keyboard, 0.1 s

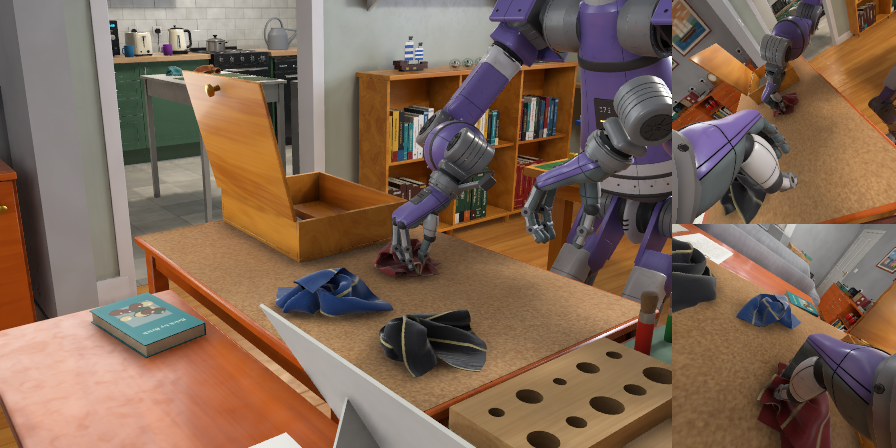R 142 435 1151, 0 100 -1, -97 0 -25, 0, tips 15 38 126, 18 54 126, 1 50 126, -13 48 122. L 335 316 945, 0 100 0, 70 0 -71, 31, tips 15 -24 125, 21 -70 125, 4 -70 125, -13 -70 122. Base. Camera 1239, 0 30 95, 100 1 0

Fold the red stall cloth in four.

R> r1
